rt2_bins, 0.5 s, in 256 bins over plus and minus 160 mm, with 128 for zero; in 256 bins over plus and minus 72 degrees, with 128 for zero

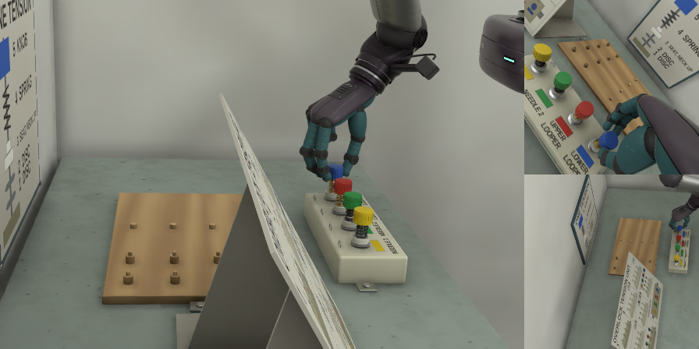R 349 -57 78, 0 0 -100, 89 45 0, 24, tips 15 27 124, 24 66 125, 5 65 125, -10 43 56, -22 42 51. Base. Camera 511 1062 423, -4 -95 -30, -100 3 5

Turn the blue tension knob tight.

0 128 128 128 128 128 234 196 128 128 128 128 128 128 128 128 128 128 128 128 128 128 128 128 128 128
